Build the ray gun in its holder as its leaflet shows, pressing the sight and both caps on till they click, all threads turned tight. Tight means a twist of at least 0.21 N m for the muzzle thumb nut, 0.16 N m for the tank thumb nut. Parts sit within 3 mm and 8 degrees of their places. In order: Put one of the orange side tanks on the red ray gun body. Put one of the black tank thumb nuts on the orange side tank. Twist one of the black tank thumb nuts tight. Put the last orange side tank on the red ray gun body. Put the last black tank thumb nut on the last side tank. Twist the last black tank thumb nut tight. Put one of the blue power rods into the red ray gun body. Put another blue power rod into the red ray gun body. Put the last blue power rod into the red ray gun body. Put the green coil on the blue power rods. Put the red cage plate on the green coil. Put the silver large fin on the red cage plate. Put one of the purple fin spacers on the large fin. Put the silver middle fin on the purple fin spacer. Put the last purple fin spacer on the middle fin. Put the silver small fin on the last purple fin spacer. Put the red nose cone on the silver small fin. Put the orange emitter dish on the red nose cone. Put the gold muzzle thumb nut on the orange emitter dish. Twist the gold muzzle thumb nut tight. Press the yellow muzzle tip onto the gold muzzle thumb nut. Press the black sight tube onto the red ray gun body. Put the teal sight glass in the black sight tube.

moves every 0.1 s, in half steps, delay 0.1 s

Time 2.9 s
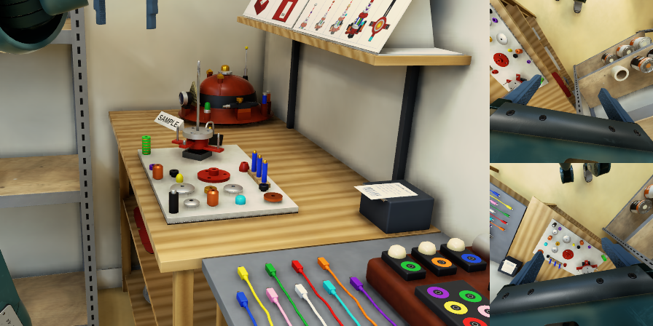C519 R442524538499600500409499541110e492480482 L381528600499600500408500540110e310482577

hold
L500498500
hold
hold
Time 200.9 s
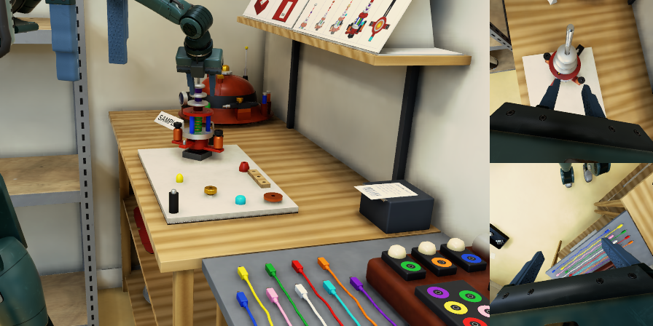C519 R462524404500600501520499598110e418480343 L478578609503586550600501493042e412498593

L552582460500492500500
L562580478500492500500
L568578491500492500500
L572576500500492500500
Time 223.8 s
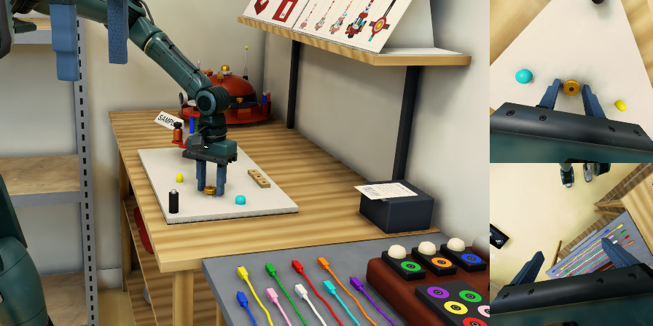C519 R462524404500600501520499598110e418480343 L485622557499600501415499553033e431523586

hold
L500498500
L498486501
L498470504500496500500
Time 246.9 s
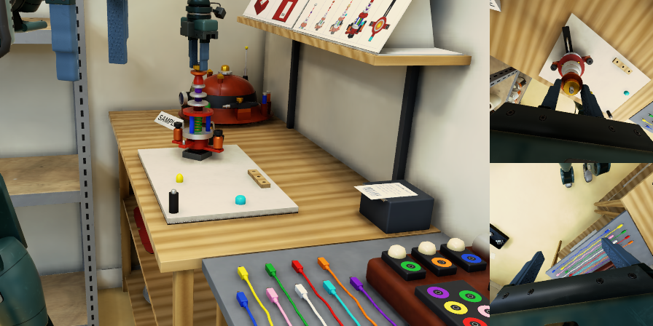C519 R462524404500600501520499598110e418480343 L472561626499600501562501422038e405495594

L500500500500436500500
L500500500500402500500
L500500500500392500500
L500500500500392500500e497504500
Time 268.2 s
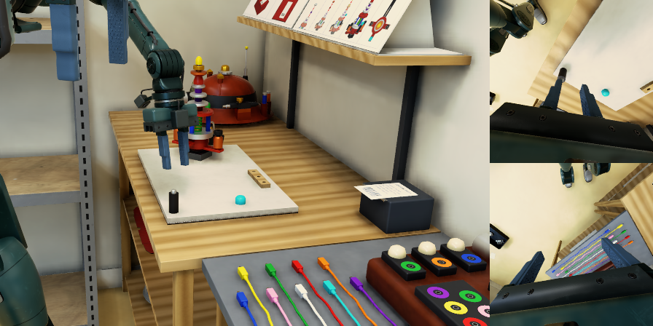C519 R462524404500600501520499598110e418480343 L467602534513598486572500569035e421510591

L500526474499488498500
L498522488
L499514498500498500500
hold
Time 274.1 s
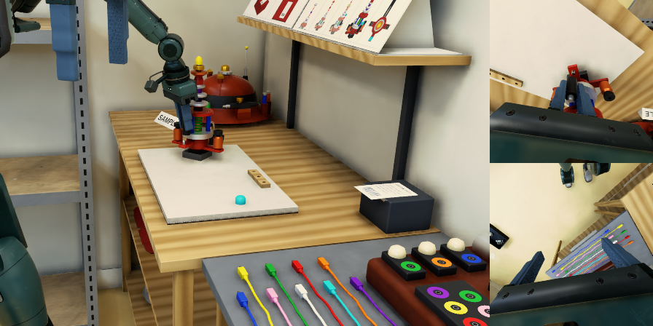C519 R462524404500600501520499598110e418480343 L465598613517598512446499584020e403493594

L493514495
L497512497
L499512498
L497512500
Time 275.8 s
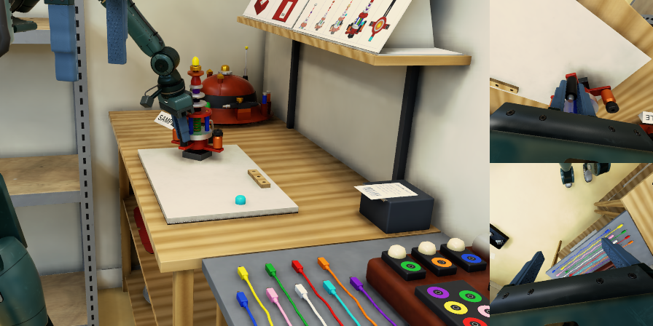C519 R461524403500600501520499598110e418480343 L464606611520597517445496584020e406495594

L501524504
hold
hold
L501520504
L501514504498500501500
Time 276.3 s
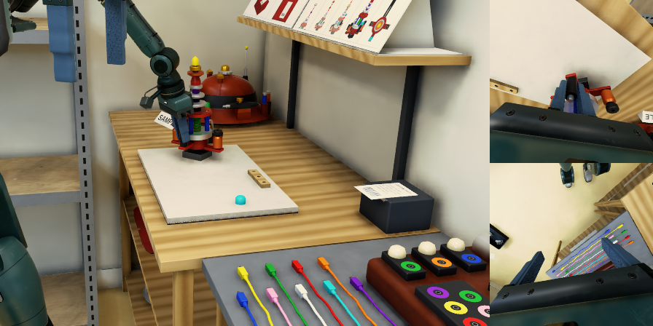C519 R461524403500600501520499598110e418480343 L464606611520596517445496584020e406495594

L501508507494500505500
L502502509489500506500
L502502506491500505500
hold
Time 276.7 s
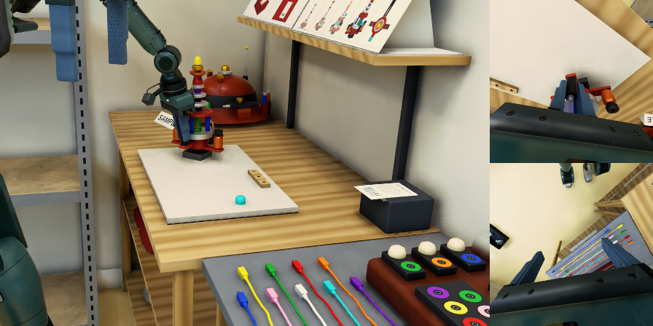C519 R462524404500600501520499598110e418480343 L464605612517598512445499584020e406495594

hold
hold
L498502501
L498498501
L498496501
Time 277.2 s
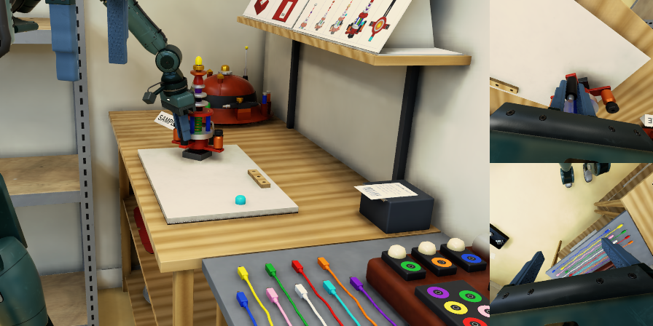C519 R462524404500600501520499598110e418480343 L464605612517598512445499584020e406495594

hold
hold
hold
L500500500
L500502500500500500510
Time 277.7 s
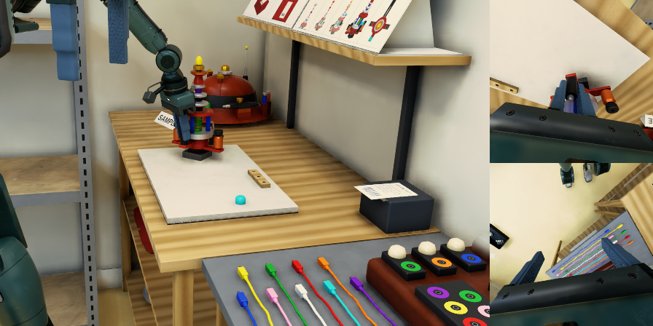C519 R462524404500600501520499598110e418480343 L464605612516598512445499584020e406495594

hold
hold
hold
L499498498
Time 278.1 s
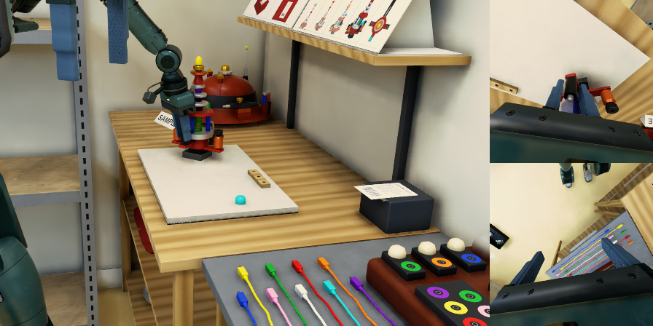C519 R462524404500600501520499598110e418480343 L464605612516598512445499584030e406495594

L499484498
L500468500500500500508
L497454497
L493454488
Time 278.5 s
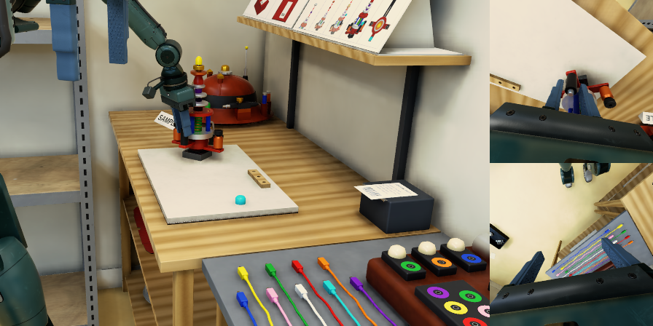C519 R462524404500600501520499598110e418480343 L464599612516598512445499584038e403492593

L483468467
L475486445e475478495
L488502432
L511512429
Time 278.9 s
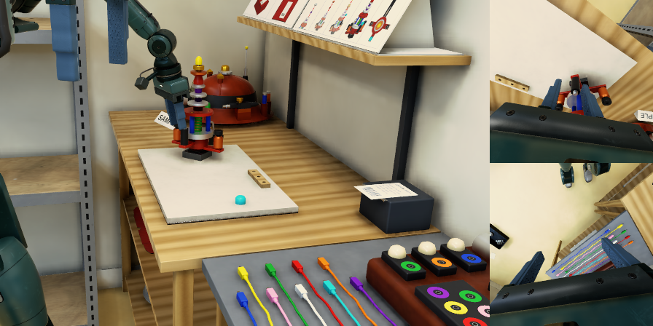C519 R461524404500600501520499598110e418480343 L460595602517598512445499584038e399487593

L539522421
L561526416
L572526412
L574526413
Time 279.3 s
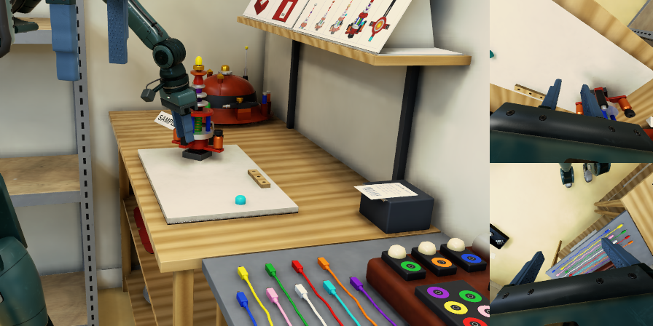C519 R462524404500600501520499598110e418480343 L471600585516598512445499584038e408496594

L574526413
L572528415
L574528413
L574526413
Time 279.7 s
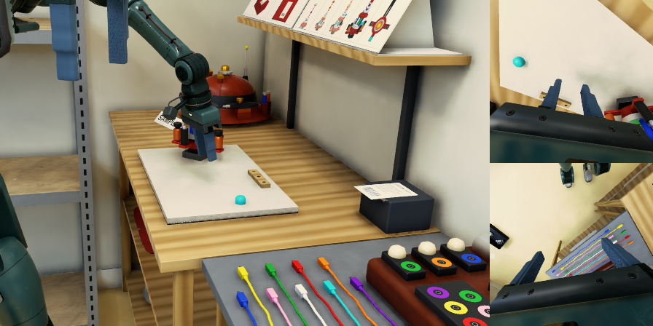C519 R462524404500600501520499598110e418480343 L486606566516598512445499584038e422511591

L572526415
L568526418
L556522433e561546460
L543518449e547530466
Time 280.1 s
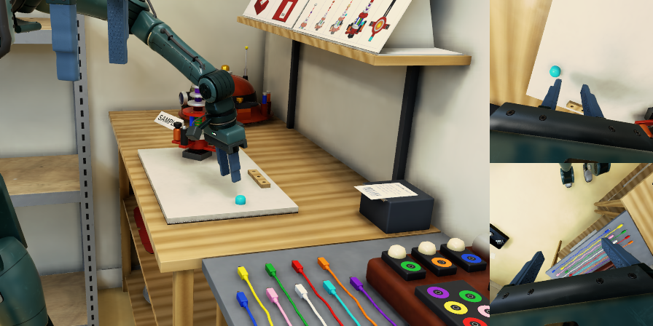C519 R462524404500600501520499598110e418480343 L500611549516598512445499584038e437523583

L524518470
L510520487
L502514499
hold
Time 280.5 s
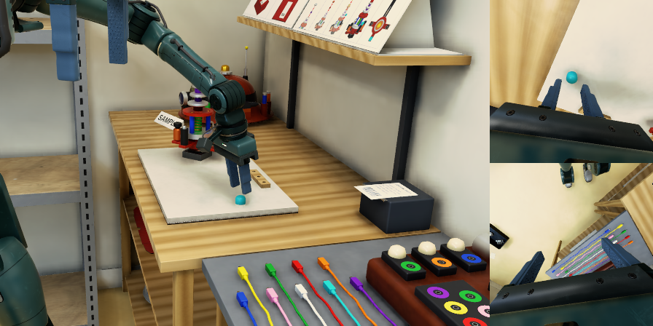C519 R462524404500600501520499598110e418480343 L503615545516598512445499584038e441527579

L500500500
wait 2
L500510500
L499520498
L497528500
L498530501
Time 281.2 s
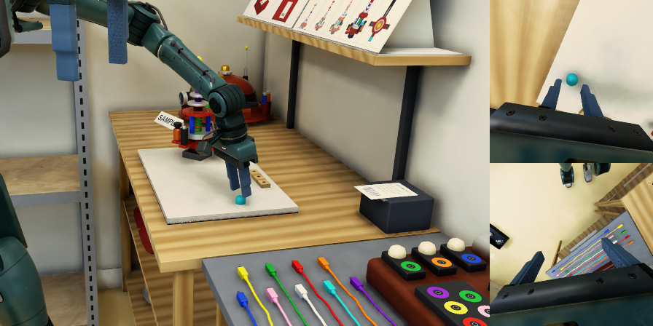C519 R462524404500600501520499598110e418480343 L503618545517598512445499584038e441528578

L500524500
L502514499
L500506500
hold
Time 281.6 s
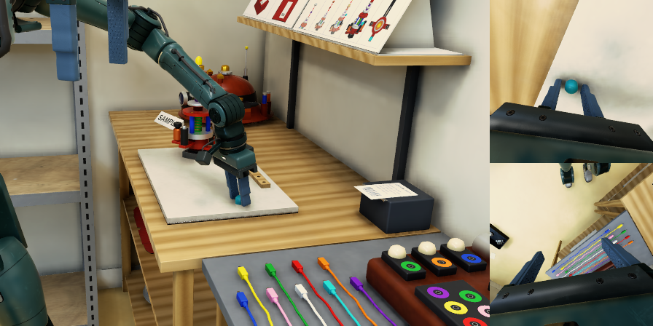C519 R462524404500600501520499598110e418480343 L503622545517598512445499584038e442530577

hold
L500500500500500500477
hold
hold
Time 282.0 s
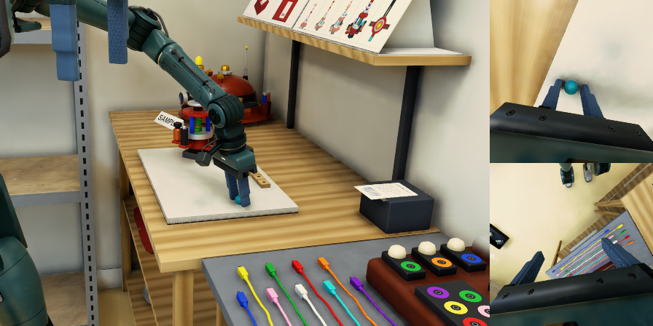C519 R462524404500600501520499598110e418480343 L503622545517598512445499584028e442530577

hold
L500498500
L500486503
L496474508
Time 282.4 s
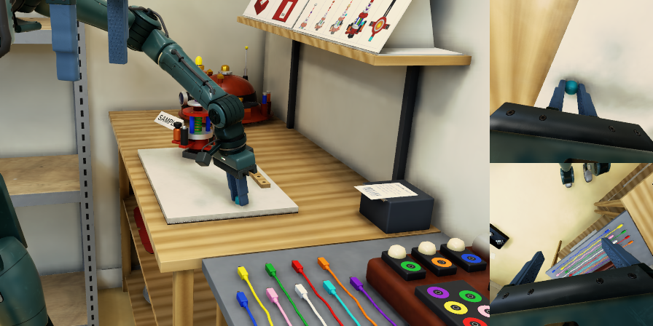C519 R462524404500600501520499598110e418480343 L503622545516598512445499584023e441530578

L486468524
L474466544
L459464567
L451460582
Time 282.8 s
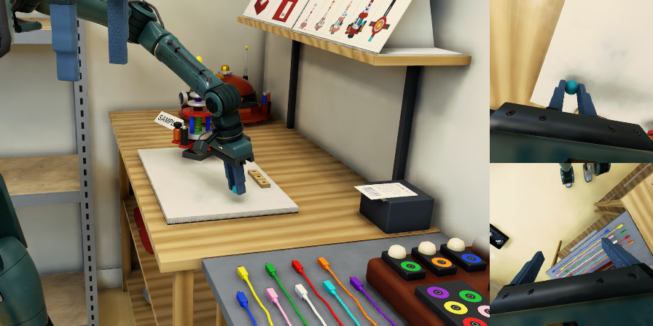C519 R462524404500600501520499598110e418480343 L499615552517598512445499584023e435522584

L448458587
L448458587
L446460589
L447460590
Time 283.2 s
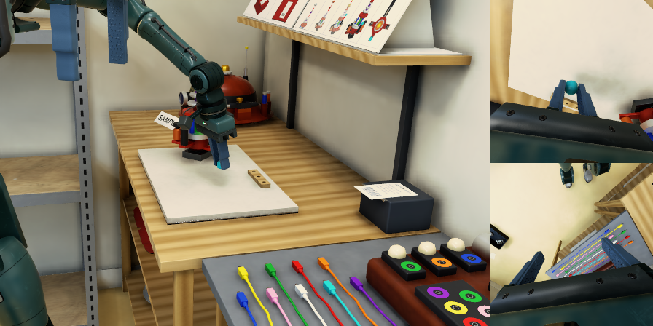C519 R462524404500600501520499598110e418480343 L489606570517598512445500584023e421509592

L449460589
L449458589
L447458590e440446503
L447460590e440456500
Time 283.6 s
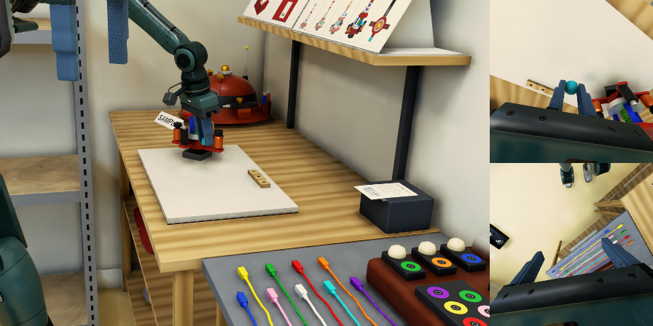C519 R462524404500600501520499598110e418480343 L478597590517598512445499584023e408496594

L452462581e451462497
L457466574e459464495
L466478556e473478496
L475490542
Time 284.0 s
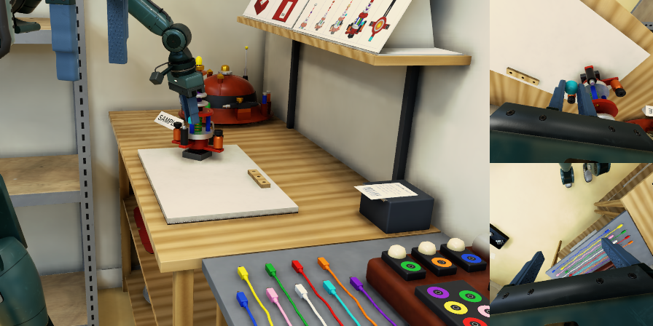C519 R462524404500600501520499598110e418480343 L468590606517598512445499584023e399489593

L487506521
L496514511
L500512503
L500506500
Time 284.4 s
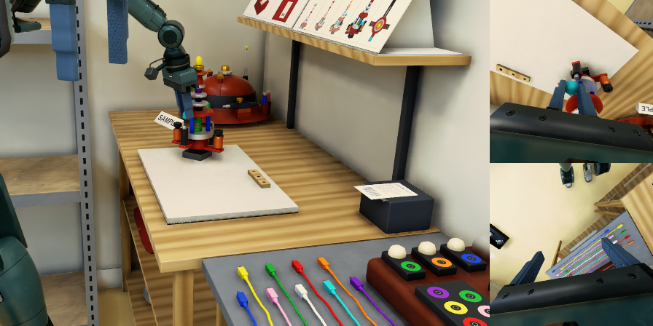C519 R462524404500600501520499598110e418480343 L466591611516598512445499584023e399489593

hold
hold
L500500500
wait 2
L494508505
L489516509
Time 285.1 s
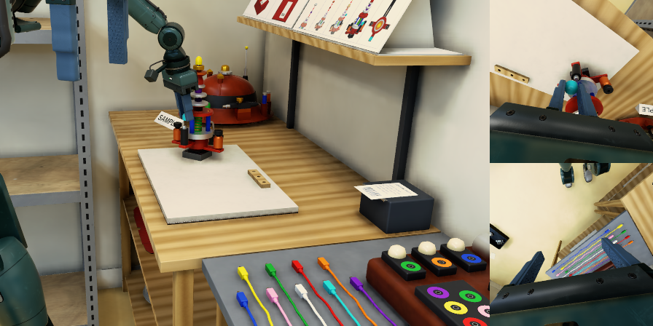C519 R462524404500600501520499598110e418480343 L466591611516598512445499584023e400489593

L491518508
L495514504
L498512501
L498512501
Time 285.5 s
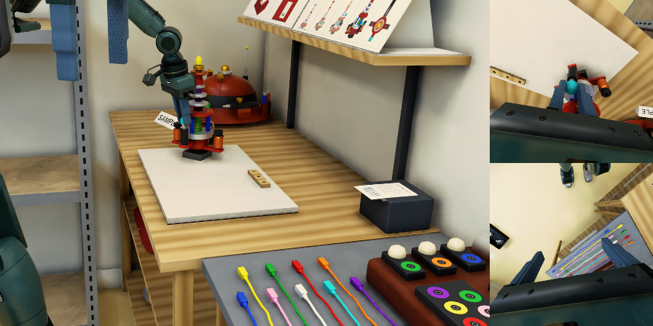C519 R462524404500600501520499598110e418480343 L464594612516598512445499584023e400490593

L498514501
L500514500
L500510500
hold
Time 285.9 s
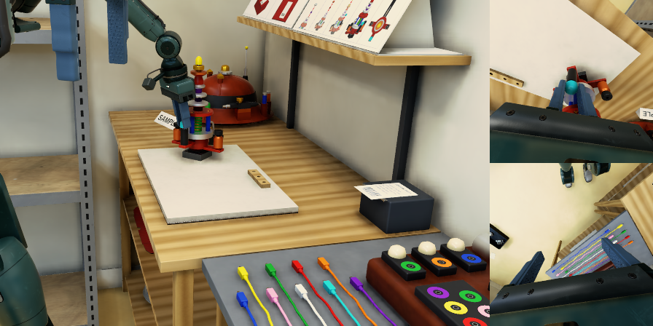C519 R462524404500600501520499598110e418480343 L464597612516598512445499584023e402491593

hold
L500502500
L500504500502500499500
L497510497507500496500
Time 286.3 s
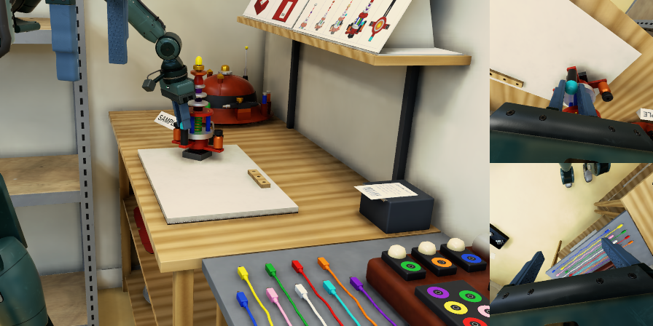C519 R462524404500600501520499598110e418480343 L464597612517598512445499584023e402491593

L496514493510500497500
L498518494507500496500
L500520500
L500522503
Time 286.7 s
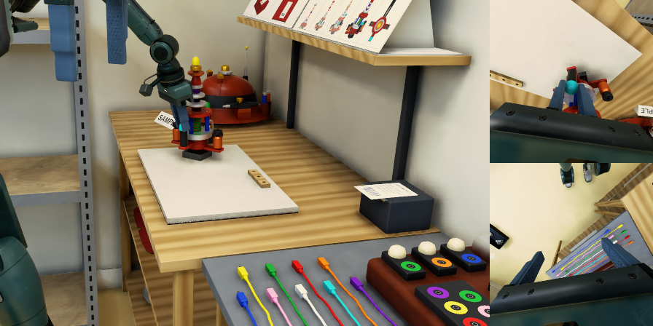C519 R461524403500600501520499598110e418480343 L464598611520596517445496584023e402490593

L500526503
hold
L501524504
L501518504500500503500
L501512504498500504500
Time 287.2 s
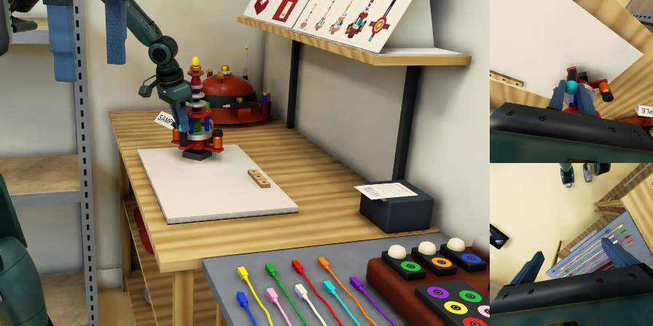C519 R461524403500600501520499598110e418480343 L464599611520596517445496584023e402491593

L502506509494500505500
L503500510489500506500
L504500507491500505500
hold
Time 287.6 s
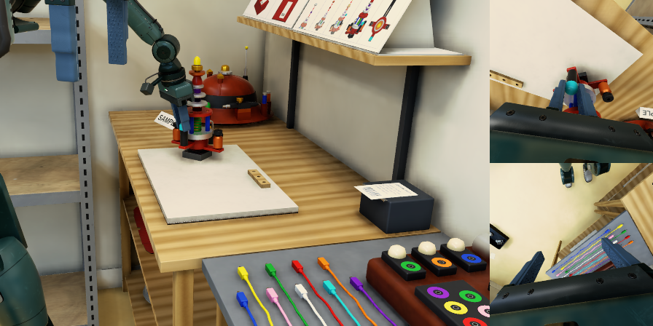C519 R462524404500600501520499598110e418480343 L464598612518598513445499584023e402491593

hold
hold
L498500501
L498496501
hold
